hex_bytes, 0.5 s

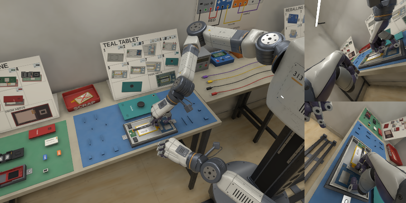R 36 762 636, 1 100 1, -95 1 -30, 16, tips 16 24 106, 18 65 106, 6 43 75, -10 40 66, -22 40 60. L 40 717 472, -52 77 37, 62 64 -44, 0, tips 21 -44 80, 18 -46 124, 6 -43 74, -10 -41 66, -22 -39 60. Base. Camera 772, 0 69 72, 100 0 0

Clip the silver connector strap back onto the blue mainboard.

8007EF7E3800800800B508008008007F584280C800800800800800800800800800800800800800800800FFF800800800800800800800800800800800800800800800800800800
